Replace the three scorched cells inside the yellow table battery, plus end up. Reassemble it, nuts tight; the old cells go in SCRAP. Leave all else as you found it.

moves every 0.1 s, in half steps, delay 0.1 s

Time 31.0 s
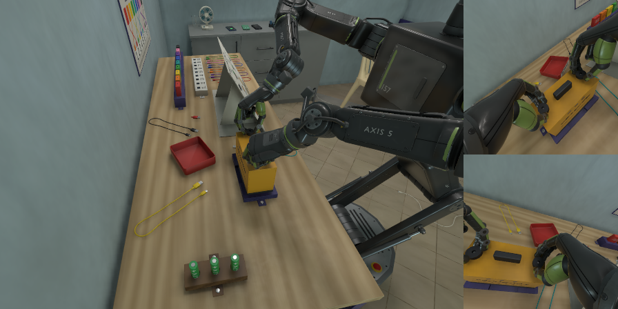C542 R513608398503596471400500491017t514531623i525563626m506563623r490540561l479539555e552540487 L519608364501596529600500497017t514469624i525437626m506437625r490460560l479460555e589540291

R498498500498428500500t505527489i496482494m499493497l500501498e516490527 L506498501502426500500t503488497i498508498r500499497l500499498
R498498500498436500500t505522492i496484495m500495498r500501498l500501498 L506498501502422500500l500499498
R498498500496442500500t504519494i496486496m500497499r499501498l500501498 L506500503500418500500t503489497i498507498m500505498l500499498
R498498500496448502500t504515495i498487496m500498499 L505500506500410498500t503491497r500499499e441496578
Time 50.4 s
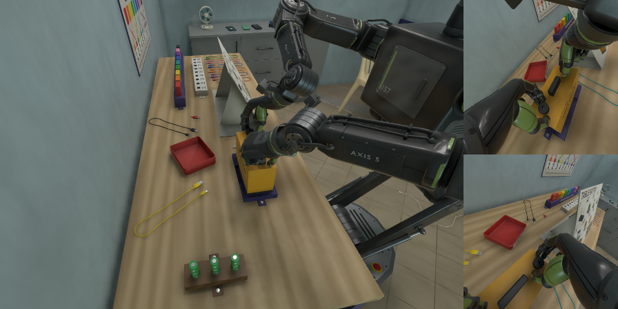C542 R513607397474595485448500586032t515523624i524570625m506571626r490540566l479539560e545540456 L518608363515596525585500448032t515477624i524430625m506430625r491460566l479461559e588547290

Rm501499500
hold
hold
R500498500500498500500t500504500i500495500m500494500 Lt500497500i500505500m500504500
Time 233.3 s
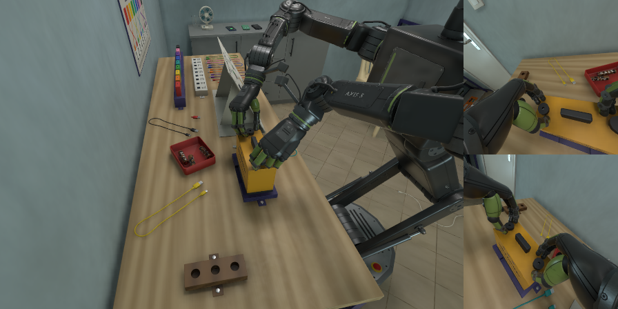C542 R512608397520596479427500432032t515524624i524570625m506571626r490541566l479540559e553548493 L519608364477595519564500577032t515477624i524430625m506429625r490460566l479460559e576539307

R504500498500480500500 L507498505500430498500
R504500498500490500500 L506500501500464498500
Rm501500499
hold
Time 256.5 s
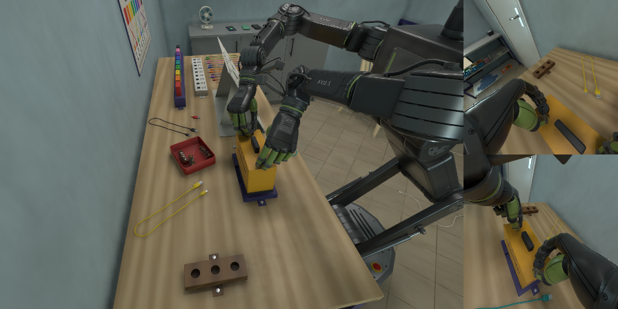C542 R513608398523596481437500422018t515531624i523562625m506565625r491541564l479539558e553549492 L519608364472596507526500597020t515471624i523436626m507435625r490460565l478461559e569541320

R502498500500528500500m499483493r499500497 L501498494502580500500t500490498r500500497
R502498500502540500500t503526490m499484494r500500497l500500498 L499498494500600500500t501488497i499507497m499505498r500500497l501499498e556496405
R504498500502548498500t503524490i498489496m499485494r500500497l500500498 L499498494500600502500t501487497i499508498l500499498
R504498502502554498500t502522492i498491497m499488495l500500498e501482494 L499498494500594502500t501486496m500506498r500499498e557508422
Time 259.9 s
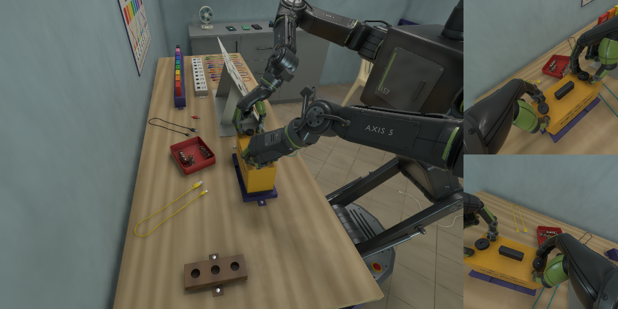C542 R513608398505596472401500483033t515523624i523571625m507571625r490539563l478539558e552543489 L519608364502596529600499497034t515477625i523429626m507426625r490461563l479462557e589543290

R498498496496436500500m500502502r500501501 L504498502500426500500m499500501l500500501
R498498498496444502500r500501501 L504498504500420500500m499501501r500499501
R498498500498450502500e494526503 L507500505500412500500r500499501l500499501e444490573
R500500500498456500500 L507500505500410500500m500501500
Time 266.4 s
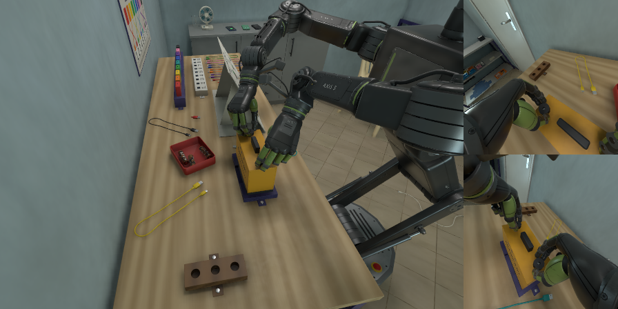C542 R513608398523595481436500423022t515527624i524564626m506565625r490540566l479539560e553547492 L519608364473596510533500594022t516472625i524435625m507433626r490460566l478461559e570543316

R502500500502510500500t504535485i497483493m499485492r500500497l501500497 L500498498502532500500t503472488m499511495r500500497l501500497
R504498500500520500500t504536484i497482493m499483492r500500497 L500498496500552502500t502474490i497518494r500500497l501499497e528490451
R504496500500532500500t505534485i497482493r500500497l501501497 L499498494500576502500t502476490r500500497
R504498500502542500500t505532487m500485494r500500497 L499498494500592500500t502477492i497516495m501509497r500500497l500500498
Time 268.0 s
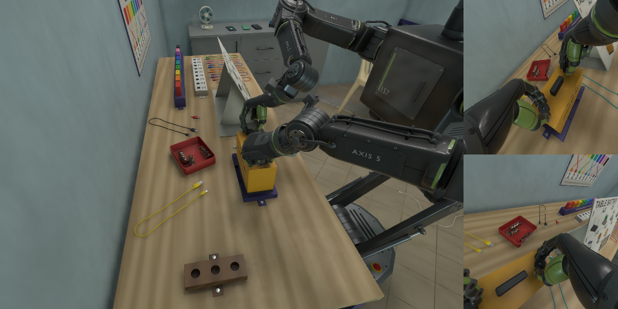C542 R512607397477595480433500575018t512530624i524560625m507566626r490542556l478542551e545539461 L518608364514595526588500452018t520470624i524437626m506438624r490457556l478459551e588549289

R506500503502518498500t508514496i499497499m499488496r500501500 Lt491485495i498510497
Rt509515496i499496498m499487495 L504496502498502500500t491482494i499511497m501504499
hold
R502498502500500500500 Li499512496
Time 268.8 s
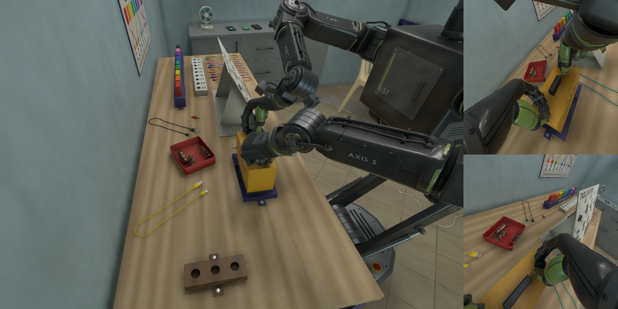C542 R512607397473595486449498586017t512531623i524559624m507567626r490543556l478542551e545540454 L518608364515596525586500448017t519470624i524437625m506438624r490457556l478459551e588550289

Lt489482493
hold
Rt511515495
Rt511514496 Lt493484495i498511497
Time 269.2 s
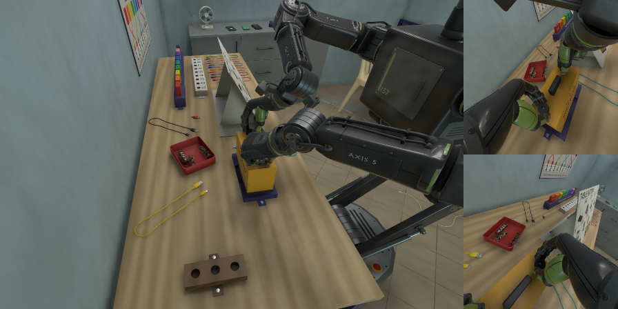C542 R512607397473595486448498586017t512531623i524560624m507567626r490543556l478542551e545540454 L518608364515596525586500448017t518470624i524437625m506437624r490457556l478459551e588550289

R504498504t505507499i499498500m499494498 Lt495492498i499505499m500502500
R507500505498502496500t499500500i500501500m500501500 Lt500501500i500499500m500499500
Rt499498500i500502500m500502500 Lt500502500i500498500m500498500
Rt499496500i500504500m500504500 Lt499504500i500496500m500496500
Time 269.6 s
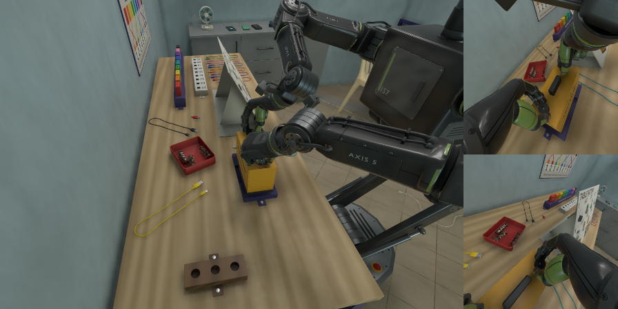C542 R512607397474595486449499586019t513530624i524560625m507567626r490543556l478542551e545540455 L518608364515596525585500448019t520471624i524436626m506437625r490457556l478459551e588550289

Rt500496500i500504500m500504500 Lt498505499i500494499m500494500r500501502l500501501
Rm500504500 Lt497504500m500494500r500501504l500501503
Li500498500m500496501l501503504
Ri500501500m500503501 Lt498501500m500499500r500501506l501501505
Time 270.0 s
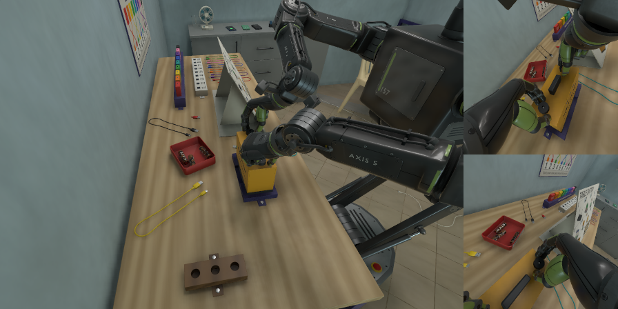C542 R513607397474596486449499586028t512526624i524566625m507571625r490543556l478542551e545541455 L518608363516596525585500448030t518476624i524430625m506430624r490458558l478459552e588550289

Lm500500501
Rm500503501 Lt499500500r500501505l500500502
R500488502i500499500 L502490504r500500502l500500502
R500472502 L502476504r500500502
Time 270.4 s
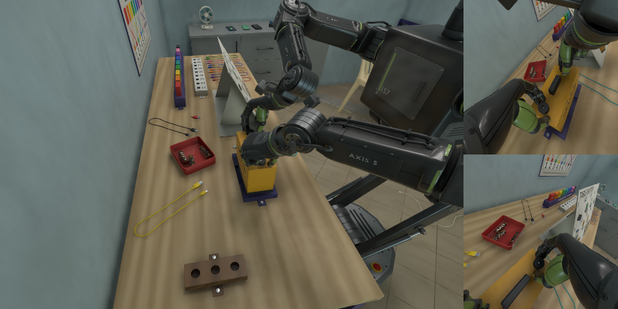C542 R513607397475596486449499586029t512525624i524567625m507572625r490543556l478542551e545540455 L518608363516596525585500448032t516477624i524430626m506430625r490460565l479461557e588550289

R503452506500496500500i500501500m500499500r500500501l500500501 L504456502l500500502
R509440513502490500500t502499500i500503500m500497499r500499502l501498503 L508442497498498500500
R516438527504478500500i499503500r500498506l501498505 L525436484494490503500
R522446544506462497500i499503500r500499504l500499503 L547438466490480503500e554450471
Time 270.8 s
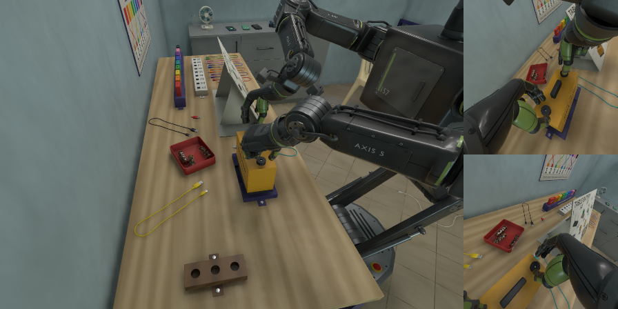C542 R513599398475596486446499584030t513525624i524567625m507572626r490542557l478541552e546536458 L519600363516596525585499448032t515477624i524430626m506429626r490459566l478461559e589547289

R527456556510450497500t501499501m499499500l500500502e526468592 L568442448486472503500
R534464563512442497500r500500502l500500502e534474603 L583448436482466504500
R534470565512440495500e540486609 L590458430478462506500
R532474565512440495500r500500502e546498610 L592466427478462506500
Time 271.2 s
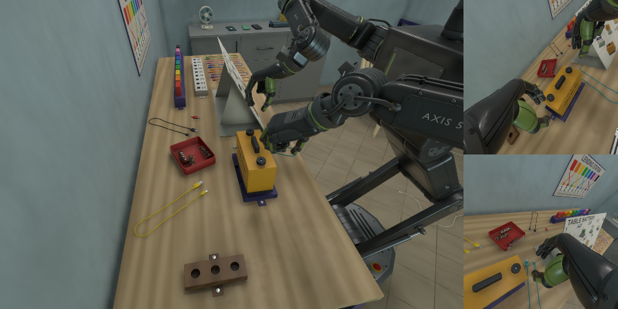C542 R520588411484598486418495556032t514523625i523570625m506571625r490541562l478540557e554529482 L534587350507598516595498469032t515477624i524430626m506429626r490459566l478461559e610535279

R532478565512440497500r500500502l501500502 L584474430480464504500
R534480563512440497500r500500502 L573478439482468502500
R534482563512440495500 L558484453484474501500
R534484563514440495500r500499501l500499501 L541490468488482501500
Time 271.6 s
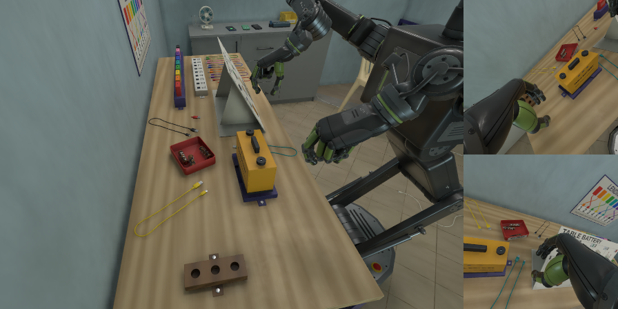C542 R527584424493599490401495515032t514523625i523570625m506570625r490541565l479540559e567533506 L551582336501600504600500495032t515477624i524430626m506429626r490459566l478461559e626537273

R532484561512444497500r500499501 L522494482
R529486556510448497500 L509496493
R524490544508458497500
R517494531508470497500
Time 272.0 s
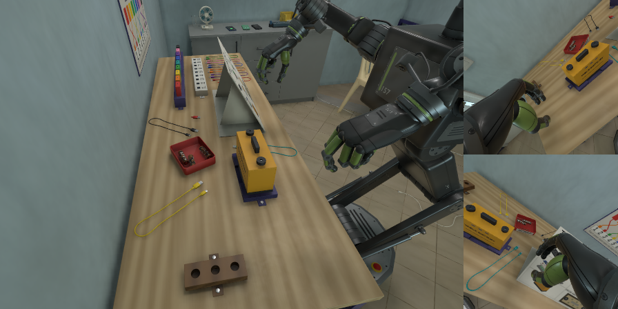C542 R533581437499600497403498475032t514523625i523570625m506570625r490540566l478539560e581542521 L555581332500600501600500500032t515477624i524430626m506429626r490459566l478461559e628538272

R509496515504482500500
Re511500505 L500500500500498500500
hold
hold
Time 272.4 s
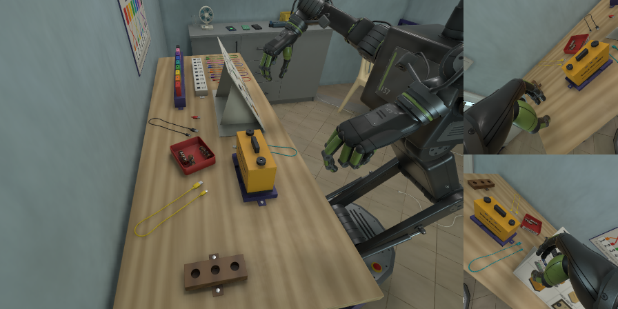C542 R535581440499600500406499465032t514523625i523570625m506570625r490540566l478539560e583543523 L555581332501600500600499501032t515477624i524430626m506429626r490459566l478461559e628538272

hold
hold
hold
hold
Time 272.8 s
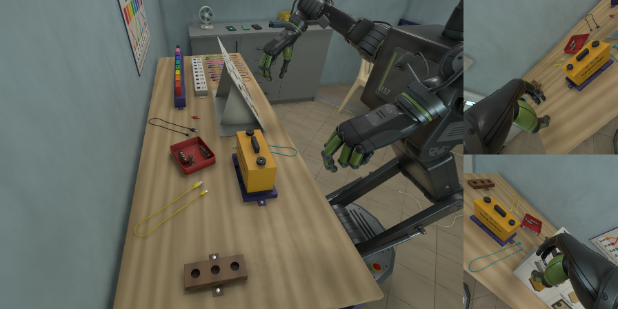C542 R535581440500600500406499465032t514523625i523570625m506570625r490540566l478539560e583542522 L555581332500600500600500501032t515477624i524430626m506429626r490459566l478461559e628538272

hold
hold
hold
hold
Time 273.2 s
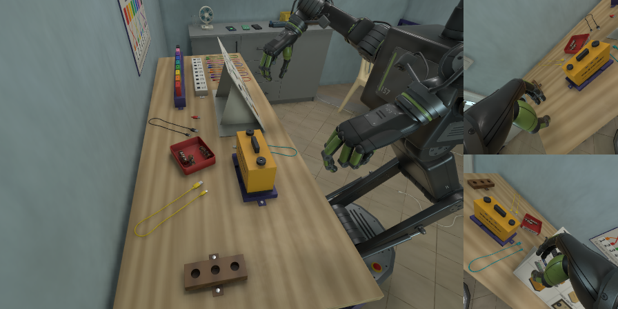C542 R535581440500600500406499465032t514523625i523570625m506570625r490540566l478539560e583542522 L555581332500600500600500501032t515477624i524430626m506429626r490459566l478461559e628538272

done
